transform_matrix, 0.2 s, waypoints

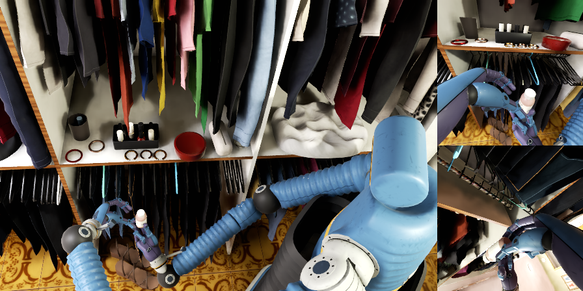R 652 318 787, 32 -4 95, 94 -11 -32, 34, tips 14 18 145, 24 67 143, 5 67 143, -9 35 57. L 675 352 848, -38 -62 -68, -86 52 0, 56, tips 15 -7 144, 24 -77 142, 6 -77 142, -9 -32 70. Camera 115 751 2058, 34 -55 -77, -79 -61 9
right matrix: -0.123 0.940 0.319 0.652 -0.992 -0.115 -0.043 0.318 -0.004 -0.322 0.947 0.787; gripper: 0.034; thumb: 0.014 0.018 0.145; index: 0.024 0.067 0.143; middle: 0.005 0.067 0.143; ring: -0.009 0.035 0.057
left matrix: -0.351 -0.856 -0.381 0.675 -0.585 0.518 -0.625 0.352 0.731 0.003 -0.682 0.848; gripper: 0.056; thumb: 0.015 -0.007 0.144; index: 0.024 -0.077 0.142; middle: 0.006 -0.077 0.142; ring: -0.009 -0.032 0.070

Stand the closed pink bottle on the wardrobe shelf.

right matrix: -0.117 0.940 0.320 0.653 -0.993 -0.105 -0.055 0.317 -0.018 -0.325 0.946 0.788; gripper: 0.019; thumb: 0.016 0.039 0.144; index: 0.021 0.052 0.138; middle: 0.006 0.053 0.137; ring: -0.009 0.035 0.058
left matrix: -0.260 -0.896 -0.360 0.675 -0.603 0.442 -0.665 0.355 0.754 0.044 -0.655 0.843; thumb: 0.015 -0.005 0.143; ring: -0.009 -0.032 0.071
